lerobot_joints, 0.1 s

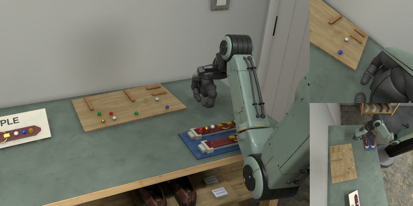R joints 32 17 117 7 -98 -9, 564 -251 913, -1 0 -100, 94 -34 -1, 8, tips 22 37 129, 24 76 131, 8 52 90, -13 49 80. Torso joints 598. Base. Camera -10 431 1393, 68 -56 -48, -64 -77 -1
{"j1.pos": 32.1, "j2.pos": 17.1, "j3.pos": 116.6, "j4.pos": 7.2, "j5.pos": -97.9, "j6.pos": -9.0, "grip.pos": 7, "thumb_x.pos": 21.9, "thumb_y.pos": 36.8, "thumb_z.pos": 128.8, "index_x.pos": 23.9, "index_y.pos": 75.9, "index_z.pos": 130.8, "middle_x.pos": 8.0, "middle_y.pos": 52.2, "middle_z.pos": 89.8, "ring_x.pos": -13.3, "ring_y.pos": 48.6, "ring_z.pos": 79.6, "t1.pos": 598.5, "forward.pos": 0.0, "left.pos": 0.0, "turn_left.pos": 0.0}

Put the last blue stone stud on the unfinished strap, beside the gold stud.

{"j1.pos": 27.7, "j2.pos": 20.4, "j3.pos": 110.0, "j4.pos": 4.8, "j5.pos": -93.7, "j6.pos": -6.1, "grip.pos": 7, "thumb_x.pos": 21.9, "thumb_y.pos": 36.0, "thumb_z.pos": 128.9, "index_x.pos": 23.2, "index_y.pos": 75.6, "index_z.pos": 131.4, "middle_x.pos": 8.0, "middle_y.pos": 52.2, "middle_z.pos": 89.9, "ring_x.pos": -13.3, "ring_y.pos": 48.7, "ring_z.pos": 79.7, "t1.pos": 598.5, "forward.pos": 0.1, "left.pos": 0.1, "turn_left.pos": 0.0}
